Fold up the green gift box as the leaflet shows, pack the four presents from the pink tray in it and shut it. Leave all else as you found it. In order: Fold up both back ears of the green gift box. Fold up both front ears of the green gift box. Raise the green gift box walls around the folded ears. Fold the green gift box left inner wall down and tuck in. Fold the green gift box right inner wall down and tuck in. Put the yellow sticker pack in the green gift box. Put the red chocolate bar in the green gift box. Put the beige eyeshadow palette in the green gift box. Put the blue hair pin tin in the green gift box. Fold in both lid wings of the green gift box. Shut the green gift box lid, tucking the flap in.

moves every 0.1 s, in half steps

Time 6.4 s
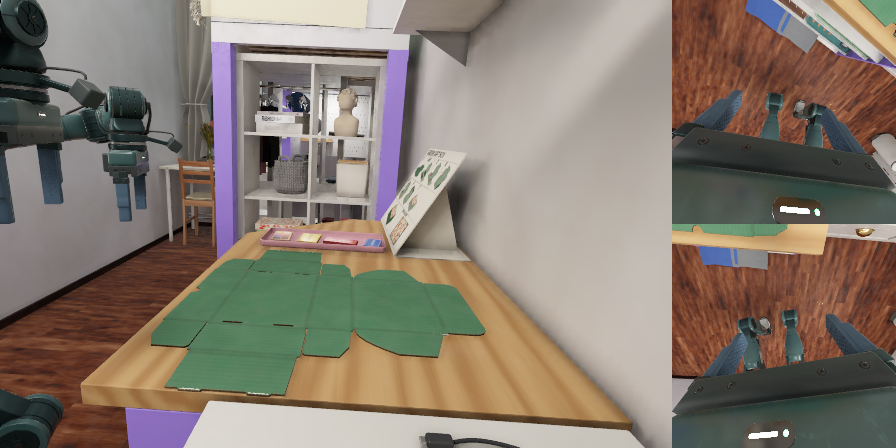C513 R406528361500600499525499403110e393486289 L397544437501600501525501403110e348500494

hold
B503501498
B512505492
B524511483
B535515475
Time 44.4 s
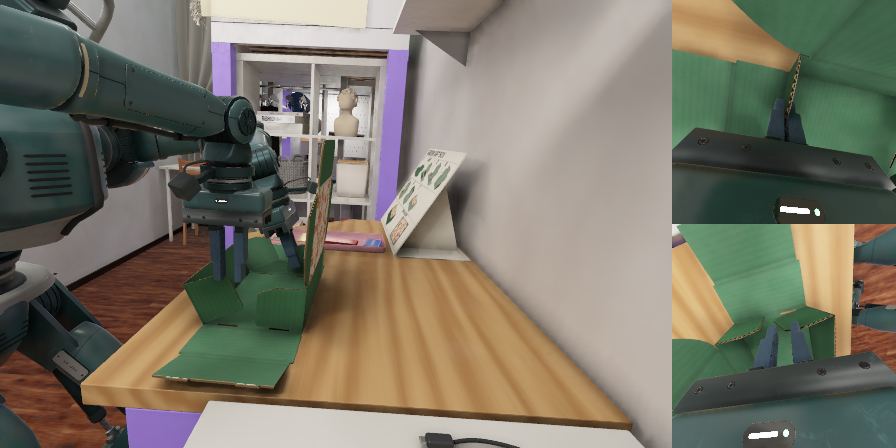C513 R464553373500600500400500510019e428488308 L483565428537593496490500401003e441502502

R542532494
R538534495
R522530496
R506524497
hold
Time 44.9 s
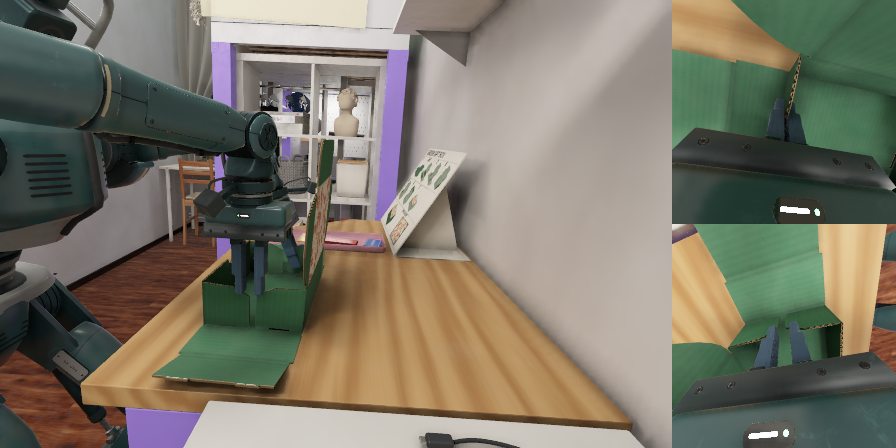C513 R471557372501600500401501510017e431491310 L483565428537593496490500401003e441503502

hold
L498510500502500504510
hold
R500518498
L502502500
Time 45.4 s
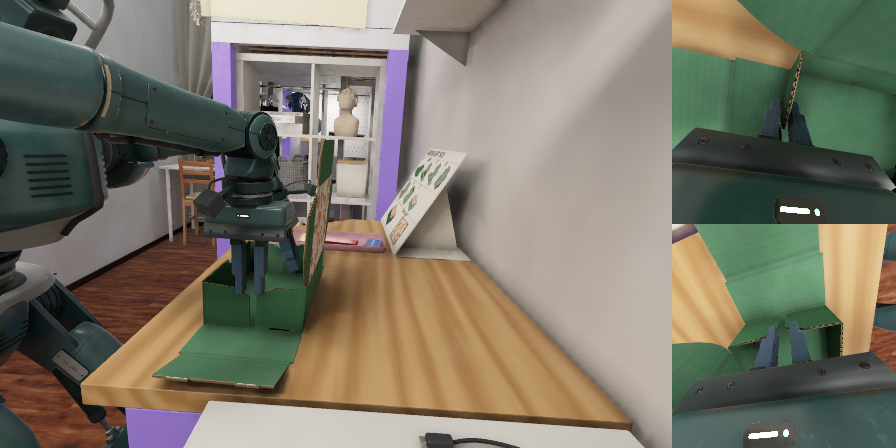C513 R471557372501600500400501510017e431491310 L483566428536593497490500400013e441503502

L502494500500500502500
L500458498501500508500
L498420500499500512500
L495414514497500516500
L495430535494500521500
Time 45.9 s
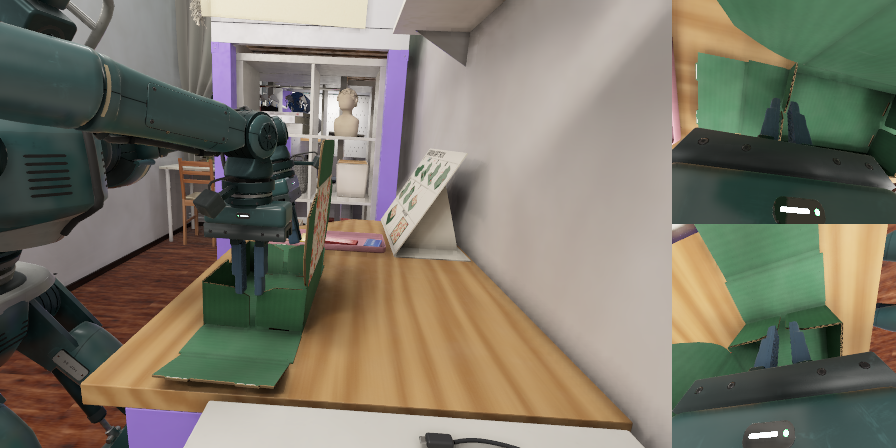C513 R471557373501600500400501510017e431491310 L482550431526596495490498401013e439497503

L496466563490502523500
L496494587484502524500
L497508597482502522500
L497510597482502522500
L498516593482502522500
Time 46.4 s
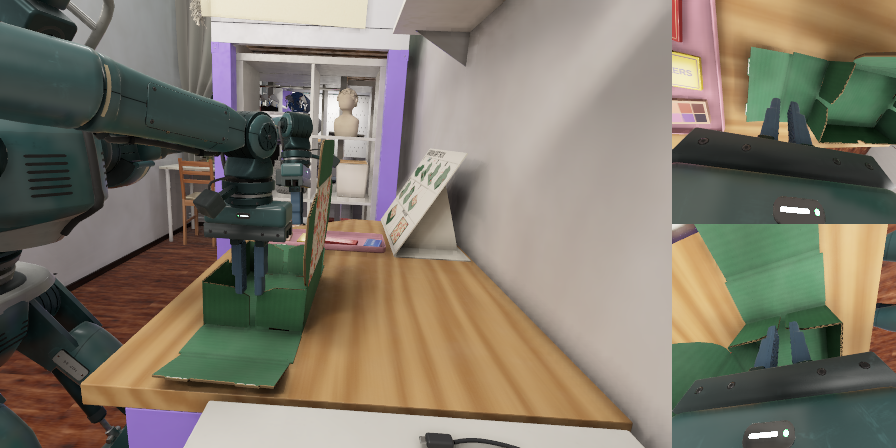C513 R471557373501600500400501510017e431491310 L480549455505598480490480403013e427502520

L498528587482502520500e458524542
L500550570481502514500e461528536
L503566550482502506500e472530525
L503548528490500503500
L503520510
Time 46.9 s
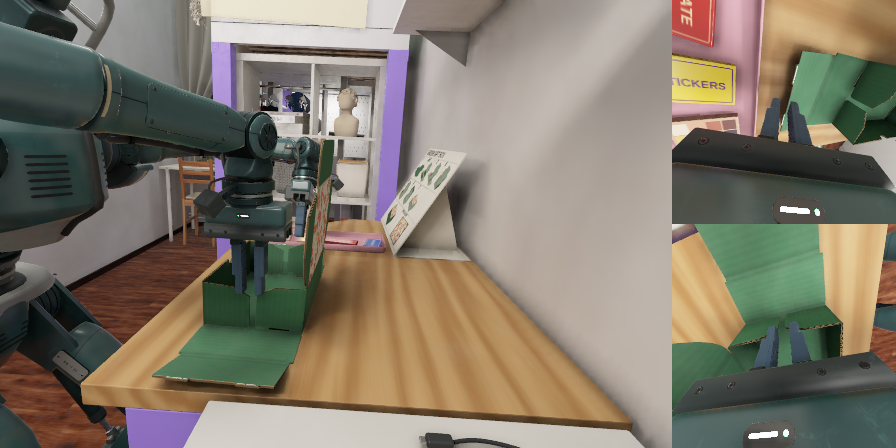C513 R471557373501600500400501510017e431491310 L480560470496594466491466406013e418509528

L502504502500500500500
hold
hold
hold
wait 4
R500520498 L500534498496498500487
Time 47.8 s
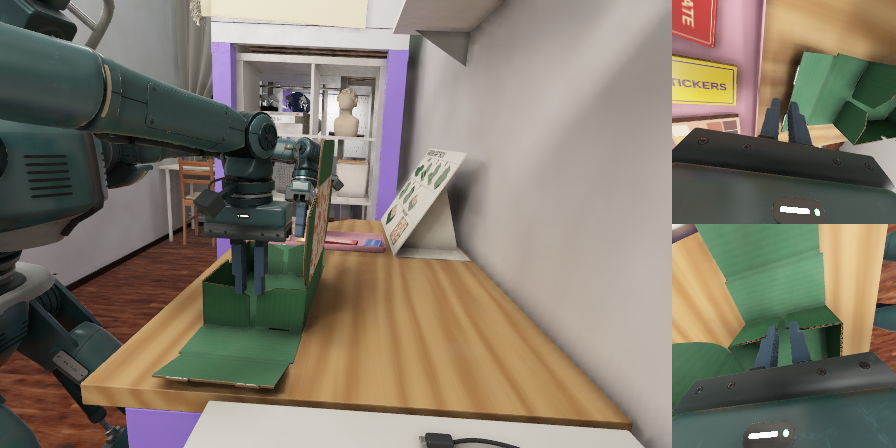C513 R471557373501600500400501510017e431491310 L481561470497594466491466407013e418509529

L499560494492494501500
L499544486
R500520498 L500510476
L500480480496500500500
L501460486492500501500
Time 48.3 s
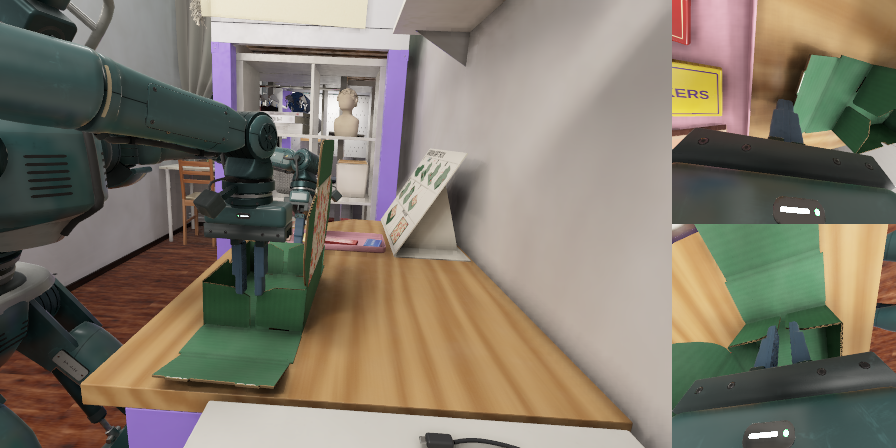C513 R471557373501600500400501510017e431491310 L480567466497592462493462408000e418512529

L500448478490500501500
L501444466488500501500
L500442452486500501500
L499446446486500501500
L501468462
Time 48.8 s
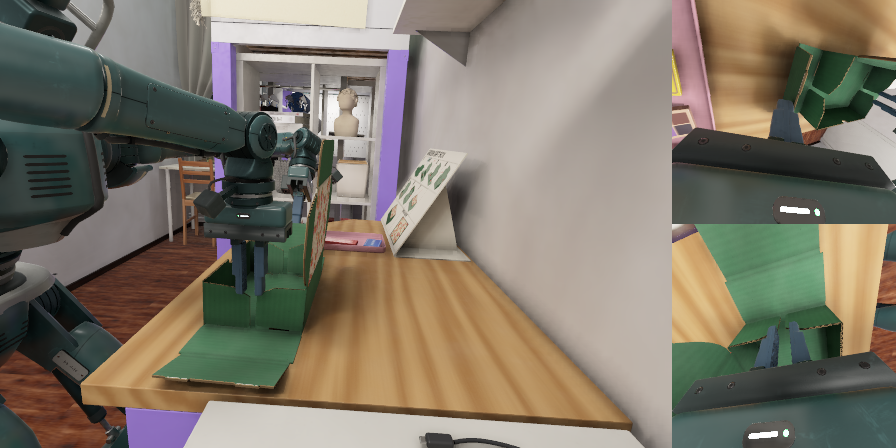C513 R471557373501600500400501510017e431491310 L479551455496587451493451413000e420509527

hold
L502500498
hold
L502500498498500500540
L503496490498500500540e502490498
L502492482500498500540e507486493
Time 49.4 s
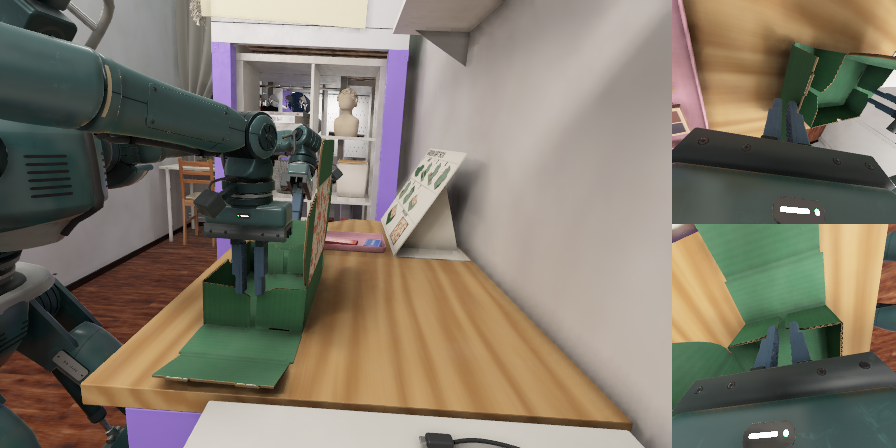C513 R471557373501600500400501510017e431491310 L479549453496587450494450414013e421508527

L500490478500498500540e507490493
L500490478500500500538e511498491
L500488478e511500491
L502488476e513496489
L501488462e517490484
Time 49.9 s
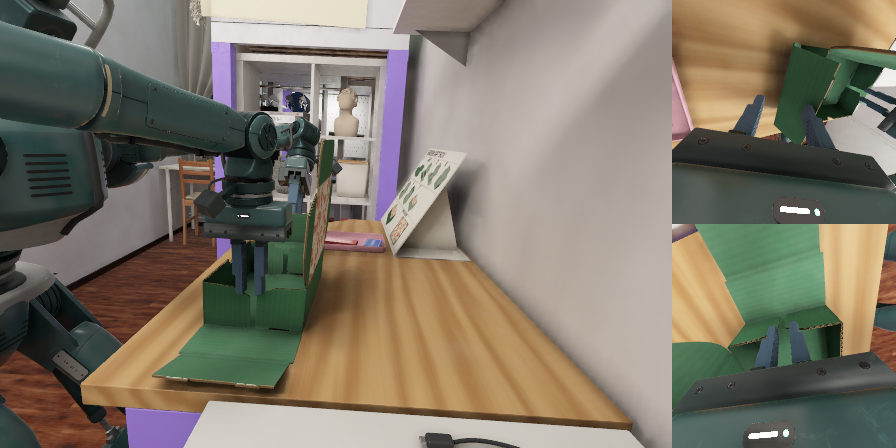C513 R471557373501600500400501510017e431491310 L478546448497587450494450414053e423507524

L499486448500498500500
L501490440
L500496436
L502508436504500500500
L503522442508500499500
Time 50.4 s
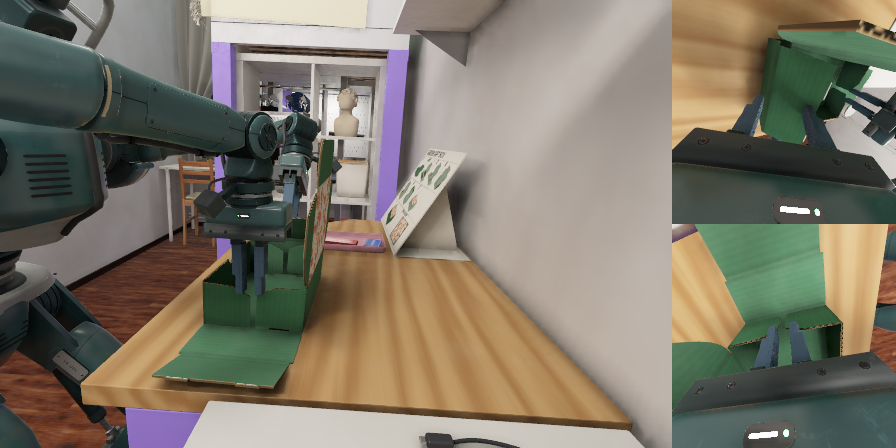C513 R471557373501600500400501510017e431491310 L478544430497588452494452413055e431504516

L504538451516500501500
L505550465522500498500
L506548481528500493500e526482457
L508542495531498489500
L508532501528498481500
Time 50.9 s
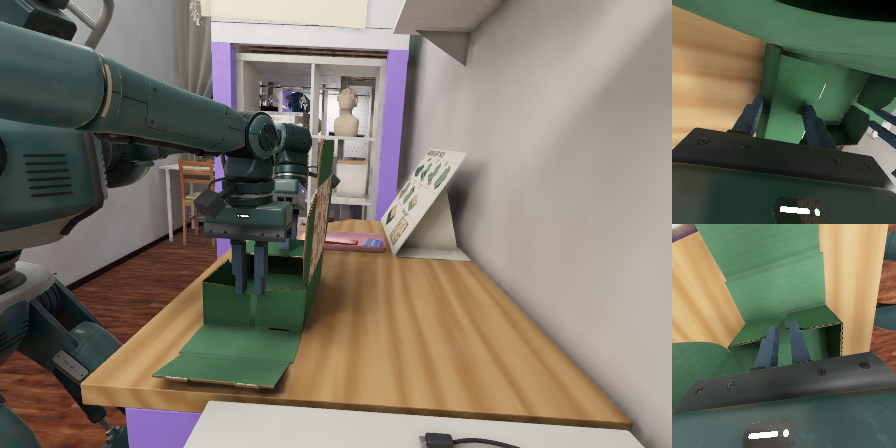C513 R471557373501600500400501510017e431491310 L479555423504596473493474404055e439501505

L507530505526498474500
L507528505526496472500
L507526505526494474500
L506526503524494474500
L506524503522494474500
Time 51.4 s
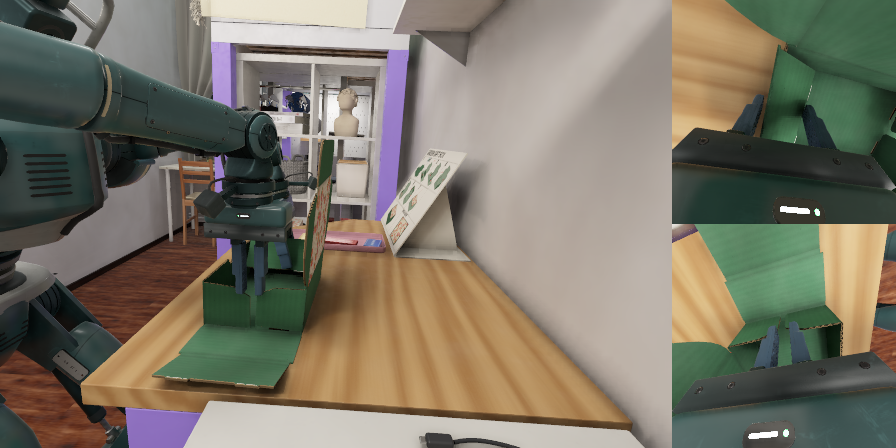C513 R471557373501600500400501510017e431491310 L480563425530595497494499400055e442497498

L504514504514496483500
L504506502
hold
hold
L502504504501500486460
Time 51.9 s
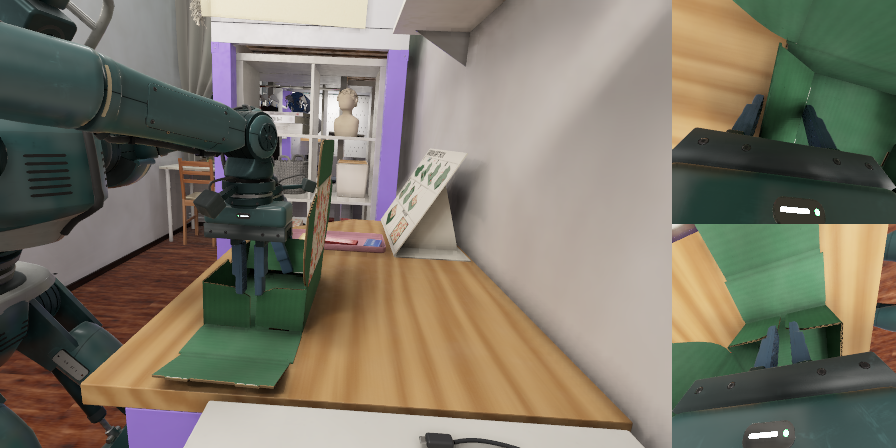C513 R471557373501600500400501510016e431491310 L480564425536593501495503400056e443496496

L503508506499500470460
L501510510499500466460
L501512512497500470460
L501514508498500482490
L502514504501498494490
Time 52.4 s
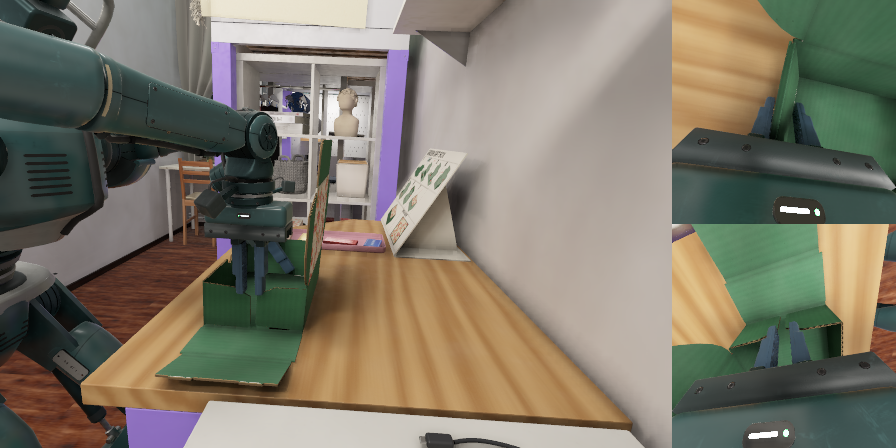C513 R471557373501600500400501510017e431491310 L480565427557582498495502400027e441497499

L500516504502498500473
L500518504502498500500
L500522500504498500500
L500524496506498499500
hold
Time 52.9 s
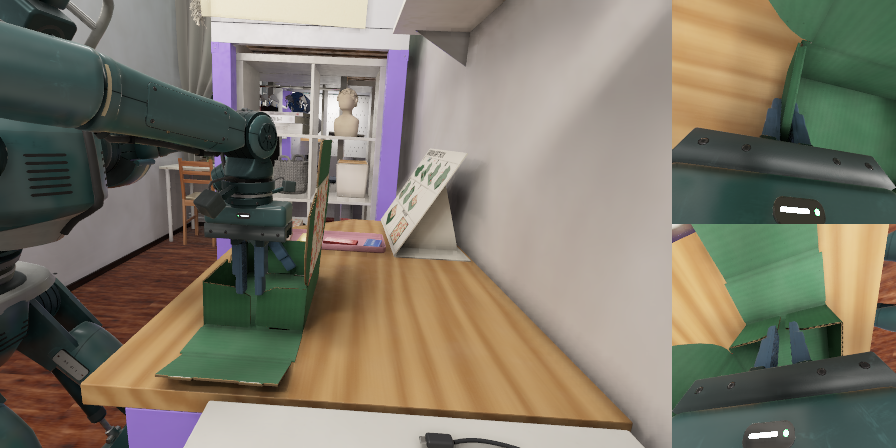C513 R471557373501600500400501510016e431491310 L481566429557582498495501400010e440498501

L499522494508496499500
hold
hold
hold
L499522492
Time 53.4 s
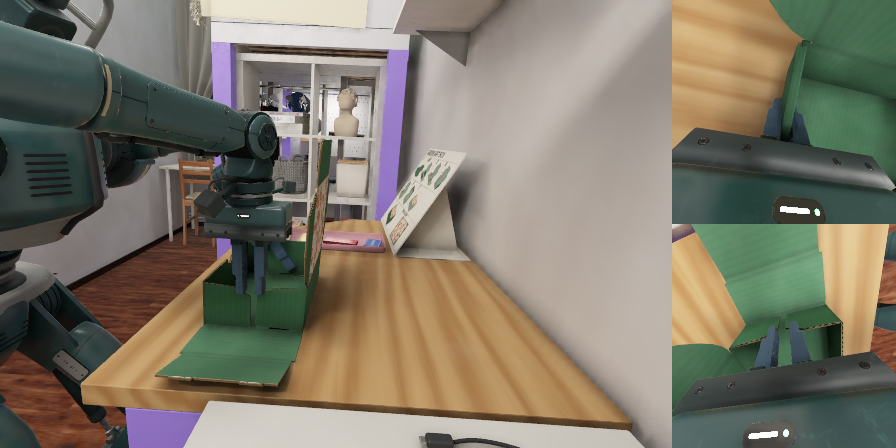C513 R471557373501600500400501510016e431491310 L481566429557582498495501400009e440498501

hold
hold
hold
L500524498510494499508
L500528504512494499500
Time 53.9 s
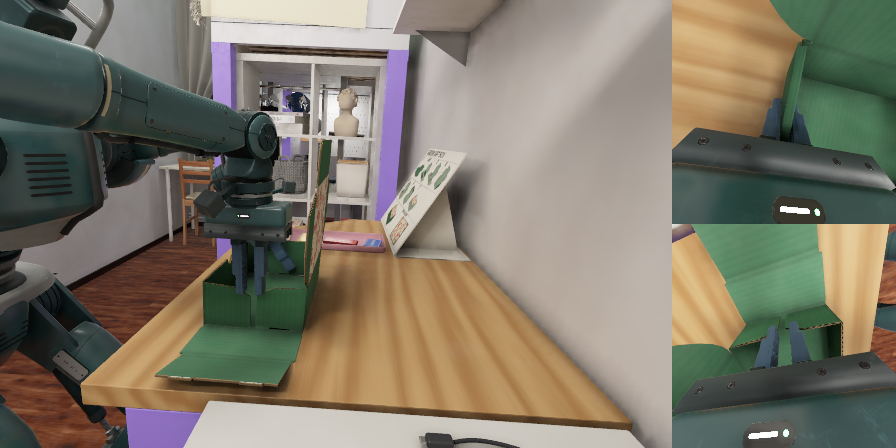C513 R471557373501600500400501510016e431491310 L481566429557582499495502400011e441498501

L500530504514492499508
L500530504514490499508
L501528506514490499508
L501526506516488499508
L501526506514490499508e515500465
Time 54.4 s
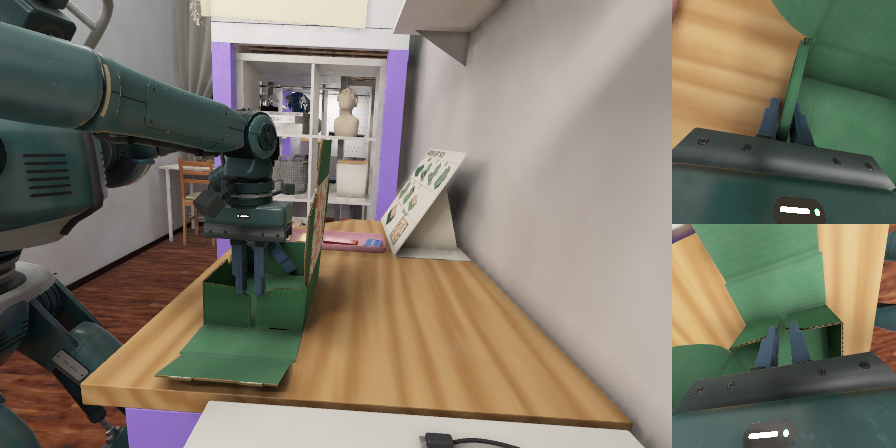C513 R471557373502600500401502510016e431491310 L481567430557582506499509400016e442497497

L500524504510492499508
hold
L500524504508494497508
hold
hold
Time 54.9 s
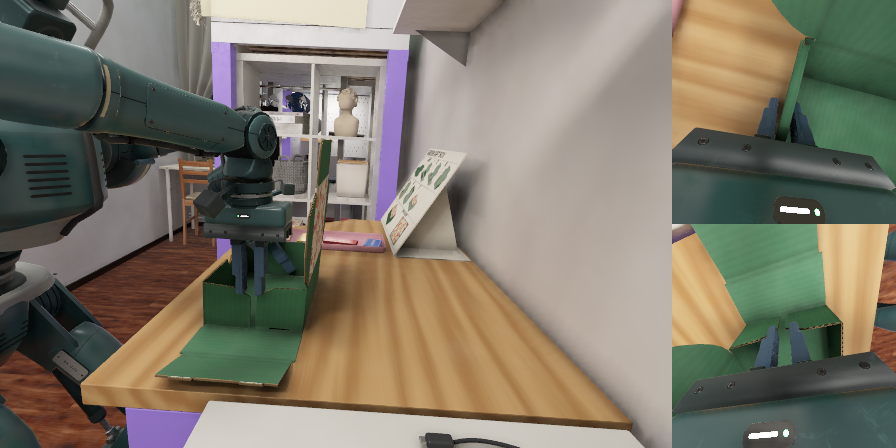C513 R471557373501600500401501510016e431491310 L480567430557581509500511401018e443496496

R500520498500500504484 L500526504508492499532
R500516498500498504500 L501526508512490499500
R504492498498484502500 L501522508514490497500
R508468497500470498500 L501520508514490495500
R505462488504466496500 L501520506510494495500
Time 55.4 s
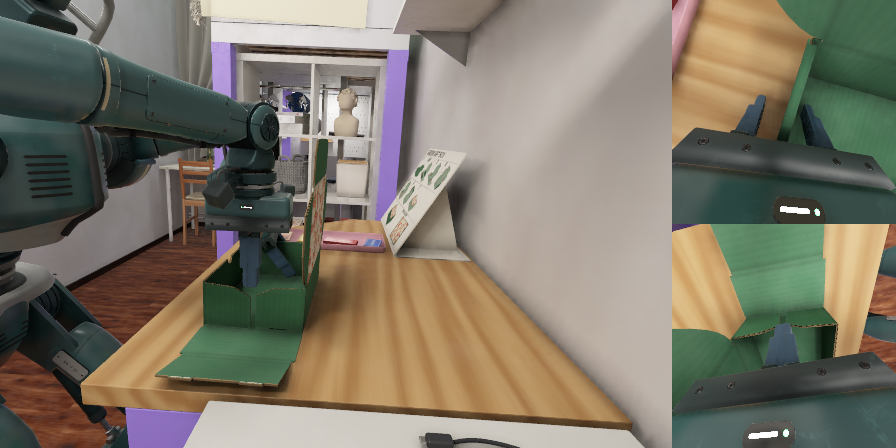C513 R471553372501600501400501495000e431491310 L480567432556581518506518402050e444496492

R501480470506464495500 L502520502
R502494460508464497500 L502522500496502496500
R502500458508466497500e470508459 L504522496488508497500
R500500458508466495500 L503520492484512497500
R500498458508466495500 L503518488484512497500
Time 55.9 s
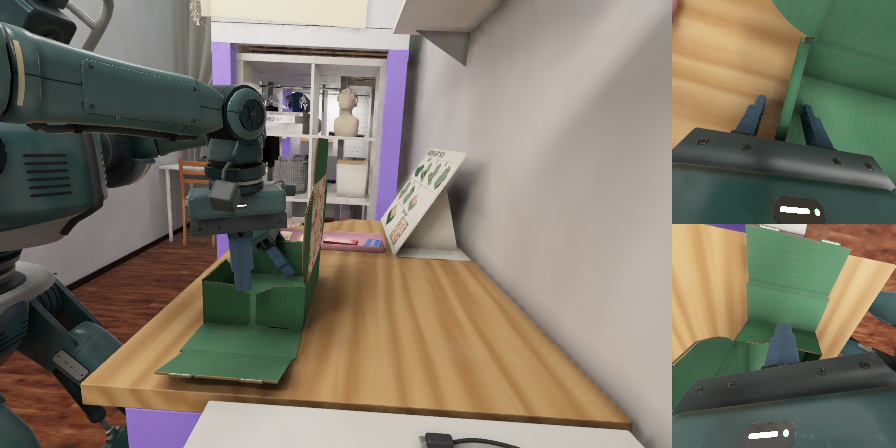C513 R471551361503600509408506463000e423493299 L480567430556583506499508400050e443496496

R500500458508466495500 L501516492490508497500
R500500458508466495500 L502516500496504496500
R500500458508466495500
R500500458508466495500
R498502460508466495500
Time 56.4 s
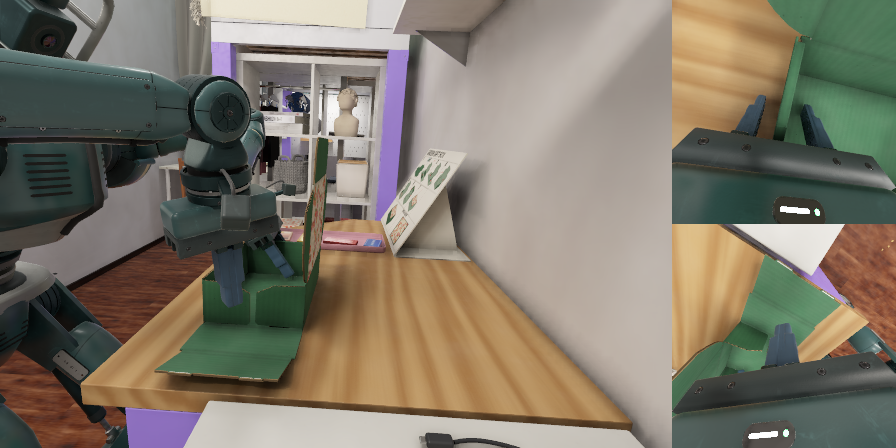C513 R470551349504598517425514435000e414498290 L480567429556583502497504400050e442497499

R499502462508466495500
R501504462507466493500
R501510464507466493500
R499514470507466493500
R499518472505466491500
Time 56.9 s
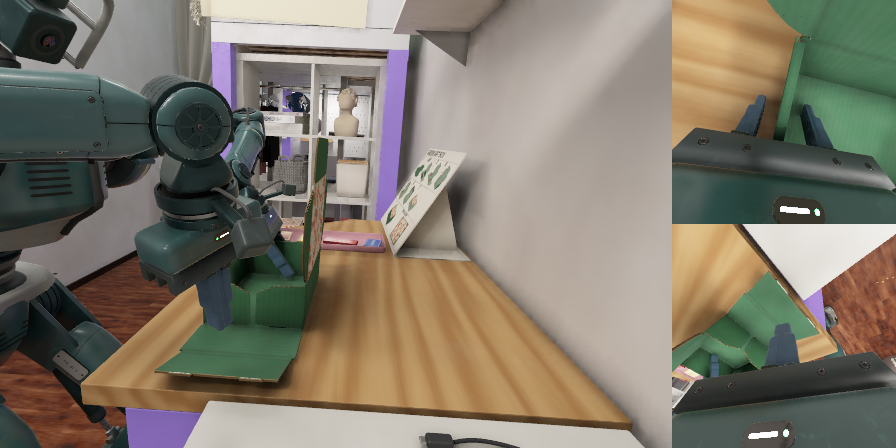C513 R470553339503597526451524416000e407502284 L480567429556583502497504400050e442497499

R500522476505466491500e483510489
R502524478505466491500e485508491
R502528480507468489500
R500530482507468489500
R501530484505468489500
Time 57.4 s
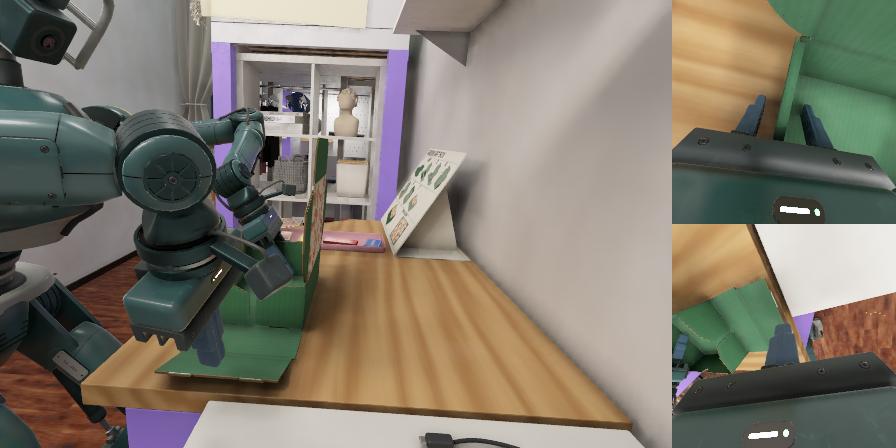C513 R469560333502595532482532407000e402506281 L480567429556583502497505400050e442497499

R501528486505470489500
R501518490503482494500
R502506496500494498500
hold
hold
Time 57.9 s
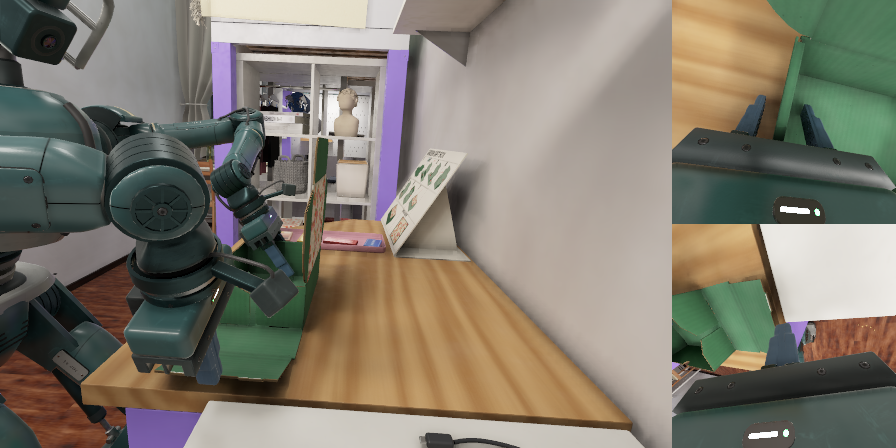C513 R469563331502594534495534406000e401508281 L480567429556583502497504400050e442497499

R500532502504498500500
R499560508508498499500
R500544518 L502518502
R500508526502500500500
R502480520504500500500
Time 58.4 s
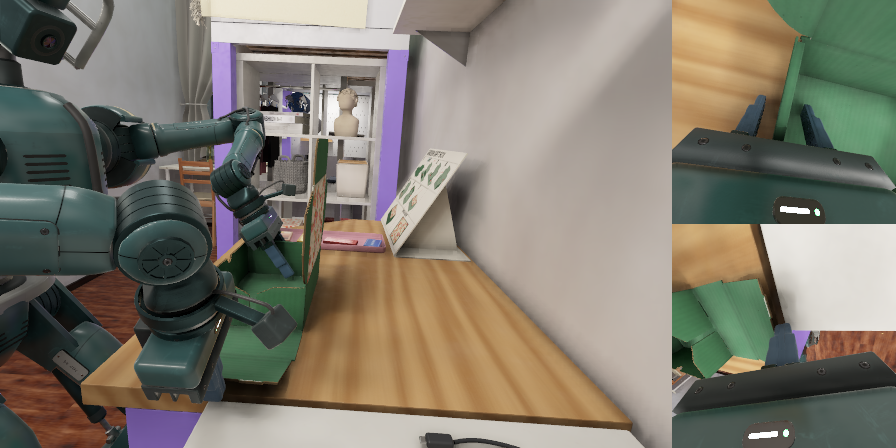C513 R469570335502592538496538408000e402511281 L480567429556583502497504400050e442497499

R501460512508500501500
R502446520510500501500e498480500
R503442534512500499500e502480502
R502444548514498499500
R503448554514498501500
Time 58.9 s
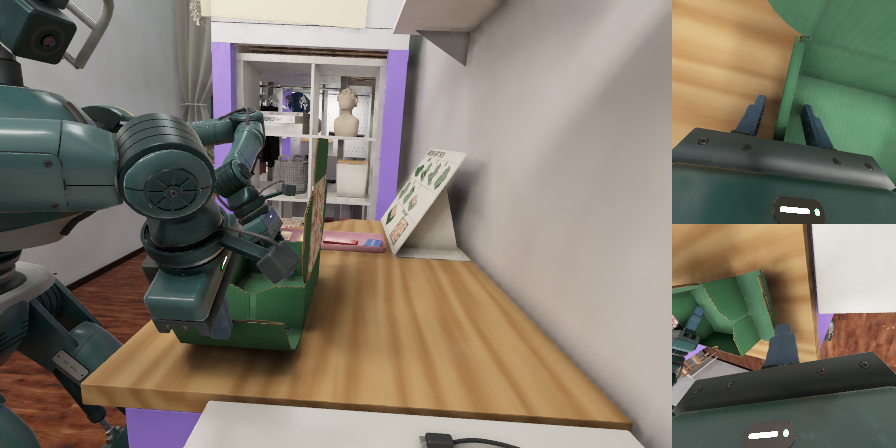C513 R469555344502588548497548412000e402507281 L480567429556583502497504400050e442497499

R501468536
R501490514
hold
hold
R503496510500500500540
R504490518500500500540
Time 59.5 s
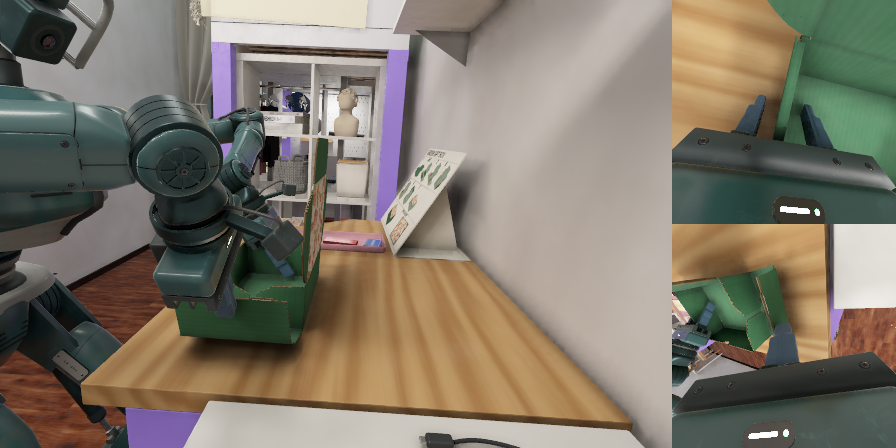C513 R469552347502587550496550413000e404506282 L480567429556583502497504400050e442497499

R504486522500500500540
R504486522500500500540
R504488522500500500539
R504488524
R504486540
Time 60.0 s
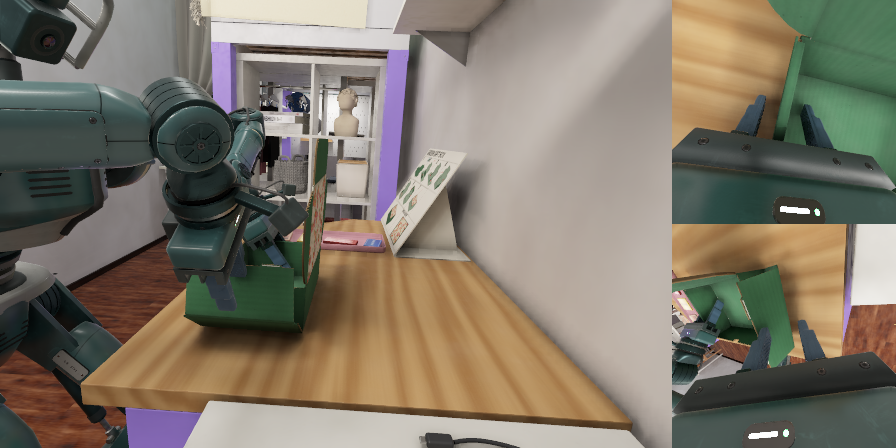C513 R470548353502587550497550413043e407505284 L480567429556583502497504400050e442497499

R505484556
R504490566500500502500
R506498566e537484529
R508514562496500500500
R507526556492500501500
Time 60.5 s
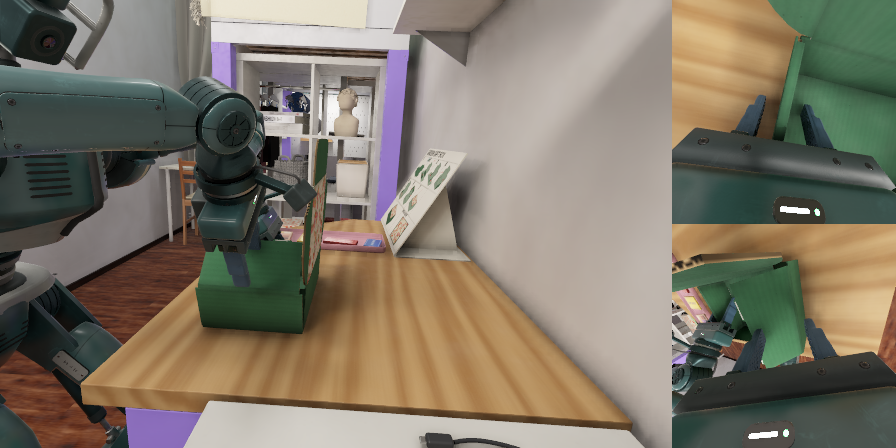C513 R471546370503587549496549413055e417501291 L480567429556583502497504400050e442497499

R508542543484500501500
R507550530474500500500
R507546515470500497500
R506544501469502491500
R506534495470502483500
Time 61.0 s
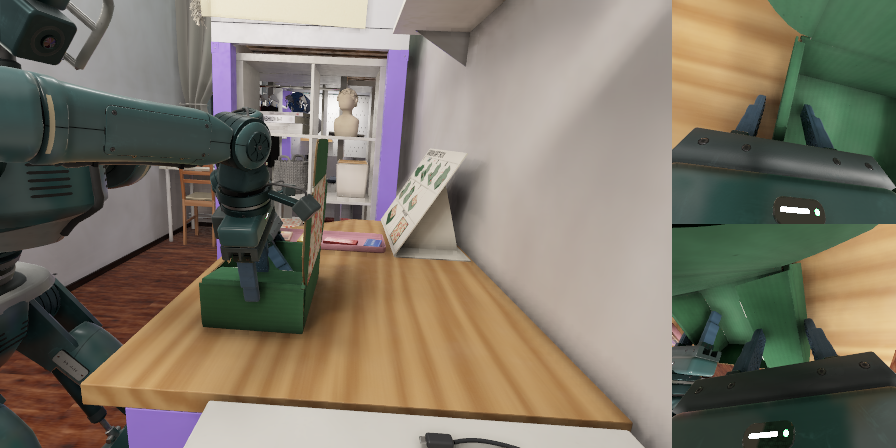C513 R473557377506596528497528404055e426499301 L480567429556583502497505400050e442497498

R504528496472502478500
R504528496474504476500
R506528495474506476500
R507526493474506476500
R505526493474506478500
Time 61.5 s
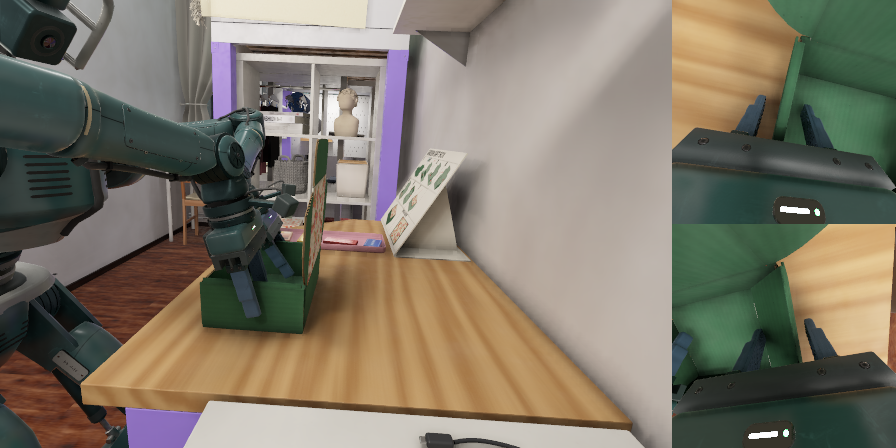C513 R474564376528596503496504400055e430494307 L480567429556583502497505400050e442497498

R504516496483504488500
hold
hold
R502502500500500500500
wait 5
R502504500
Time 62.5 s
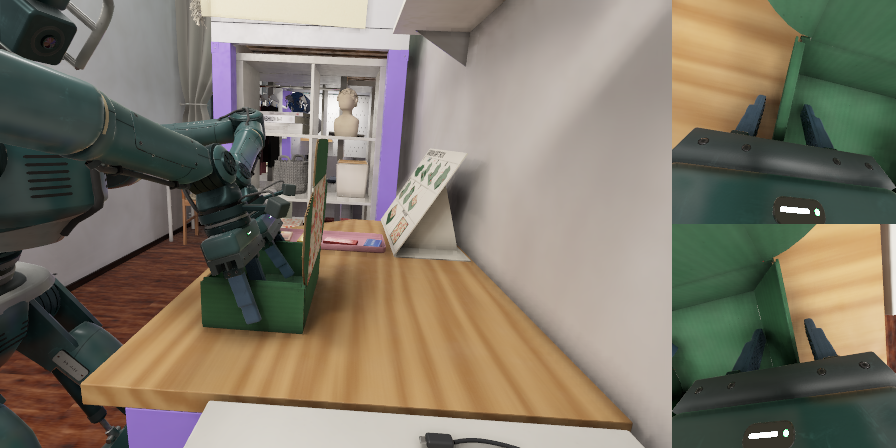C513 R474566375534594495495497400055e432494310 L480567429556583502497504400050e442497499

hold
hold
hold
R502506496499500484460
R501508494497500470460
R501512492497500466460
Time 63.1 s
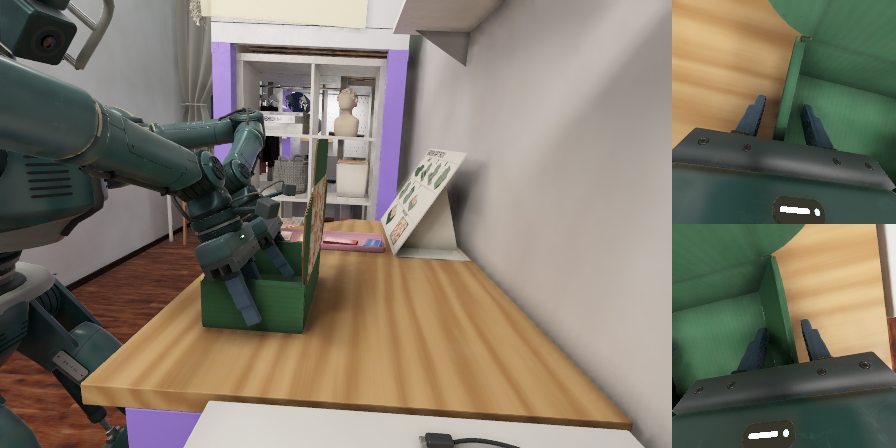C513 R474567375545589495495497400042e431494309 L480567429556583502497504400050e442497499

R501514486497502470460e497504492
R501514484498502482467
R501518486
R501522486
R501524492
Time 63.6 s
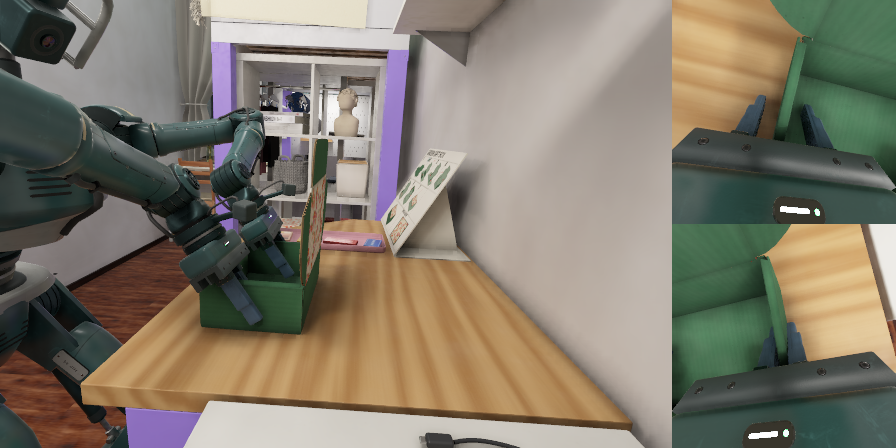C513 R474567373557582495494499400009e430495308 L480567428556583502497505400050e442497498

R501526492494500499500
R501528492494502501500
R501530492494502501500
hold
hold
